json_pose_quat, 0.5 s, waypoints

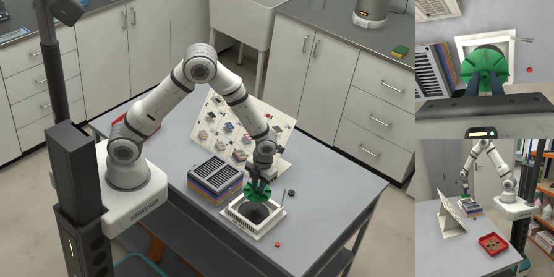R 374 -349 984, 0 1 -100, -2 -100 -1, 21. Base. Camera -716 -1026 2283, 58 50 -65, 68 -73 6
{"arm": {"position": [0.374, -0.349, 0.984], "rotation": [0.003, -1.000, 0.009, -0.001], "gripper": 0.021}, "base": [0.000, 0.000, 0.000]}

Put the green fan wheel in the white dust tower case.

{"arm": {"position": [0.362, -0.357, 0.921], "rotation": [0.002, -1.000, -0.003, -0.001], "gripper": 0.016}}
